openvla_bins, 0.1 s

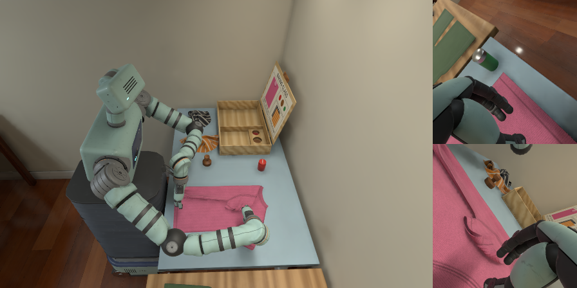R 128 318 1062, 8 52 85, -14 -84 52, 29, tips 12 19 105, 18 60 105, 3 60 105. L -167 258 1129, -2 55 84, 0 -84 55, 29, tips 12 -19 104, 18 -60 105, 3 -60 105. Base. Camera 1042, 2 -72 -70

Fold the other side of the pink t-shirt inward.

130 138 120 120 128 126 96 128 128 128 128 128 128 128 128 128 130 137 120 121 126 127 90 128 128 128 128 128 128 128 128 128 128 128 128
